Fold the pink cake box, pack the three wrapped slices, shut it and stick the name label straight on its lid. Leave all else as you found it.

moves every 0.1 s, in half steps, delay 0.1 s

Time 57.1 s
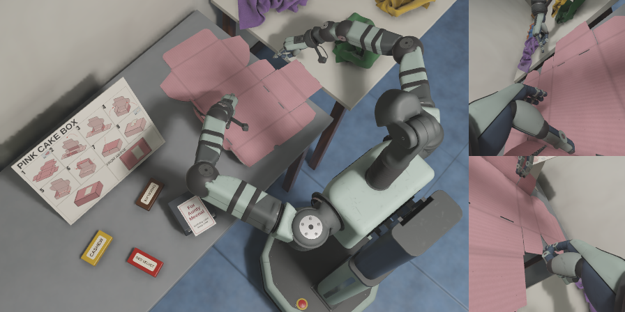C567 R562887512483598502402482513000t528565579i523590604m504534554r492532549e642814466 L508881447501600502475502403080t513511603i518411604m503411605r490410602e489804359

R502546502 L500572496
R500528498 L500544496
hold
hold
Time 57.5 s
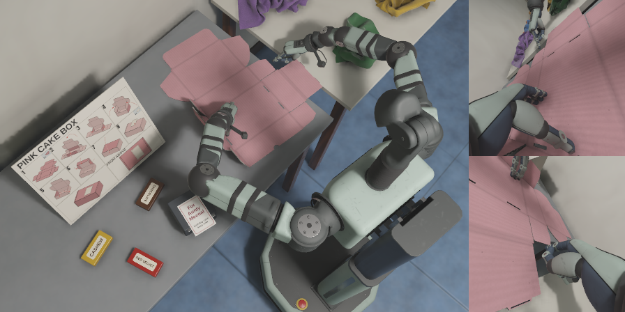C567 R562894513483598502402482513000t528565579i523590604m504534554r492532549e640818465 L508891447501600502475503403080t513511603i518411604m503411605r490410602e490810361

L501498496
hold
hold
R500496498
hold
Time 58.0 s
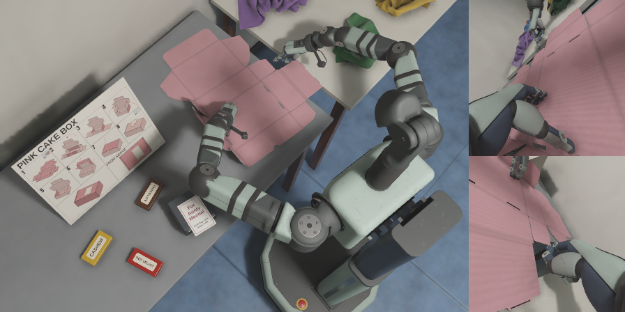C567 R562894513483598502402482513000t528565579i523590604m504534554r492532549e640818465 L508891447501600503475503403080t513511603i518411604m503411605r490410602e490810361

R500496498
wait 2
L500500498
L500504498
L502510498
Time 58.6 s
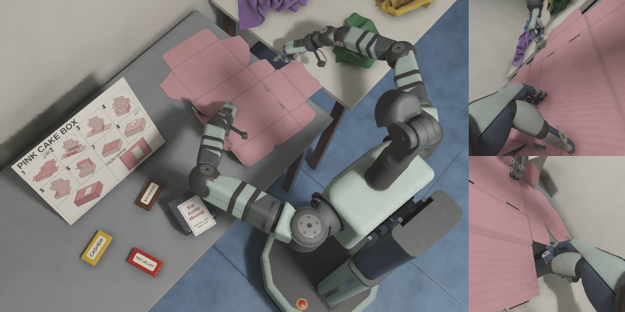C567 R562894513483598502402482513000t528565579i523590604m504534554r492532549e640818466 L508891447501600503475503403080t513511603i518411604m503411605r490410602e490810361

L502516498
L500520496
L500526496m500498501
L499530494t500498501
